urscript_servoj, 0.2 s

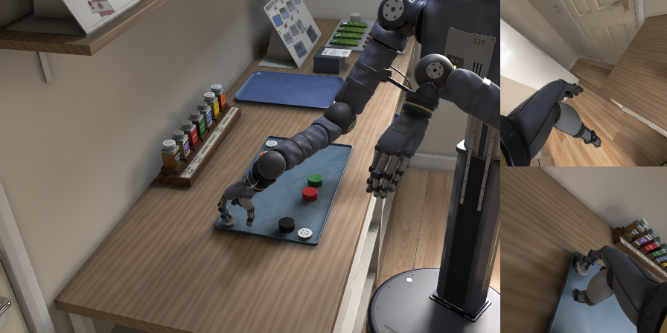R joints 30 12 -12 66 -20 -86 76, 609 -357 889, 0 0 -100, 33 -94 0, 50, tips 15 14 124, 23 79 125, 7 79 125, -10 40 66, -21 39 59. L joints 76 29 -63 107 48 -98 64, 565 85 1205, 0 0 -100, -100 0 0, 96, tips 15 12 123, 21 -106 124, 4 -106 125, -13 -107 122, -28 -104 102. Torso joints 847. Base. Camera 1422 618 1882, -56 -63 -54, -71 70 -7
servoj([0.5314, 0.2105, -0.2086, 1.1570, -0.3412, -1.4927, 1.3339]) # right
rq_move(122) # right
set_thumb([0.015, 0.014, 0.124]) # right
set_index([0.023, 0.079, 0.125]) # right
set_middle([0.007, 0.079, 0.125]) # right
set_ring([-0.010, 0.040, 0.066]) # right
set_little([-0.021, 0.039, 0.059]) # right
servoj([1.3308, 0.5076, -1.1051, 1.8637, 0.8372, -1.7177, 1.1154]) # left
rq_move(0) # left
set_thumb([0.015, 0.012, 0.123]) # left
set_index([0.021, -0.106, 0.124]) # left
set_middle([0.004, -0.106, 0.125]) # left
set_ring([-0.013, -0.107, 0.122]) # left
set_little([-0.028, -0.104, 0.102]) # left
set_torso([0.847])
set_base([0.000, 0.000, 0.0000])

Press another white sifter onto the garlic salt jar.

servoj([0.5136, 0.2122, -0.2060, 1.1806, -0.3389, -1.5015, 1.3320]) # right
set_middle([0.007, 0.080, 0.125]) # right
set_little([-0.021, 0.039, 0.060]) # right
servoj([1.3312, 0.5065, -1.1056, 1.8622, 0.8371, -1.7174, 1.1150]) # left
set_base([0.000, 0.000, -0.0001])
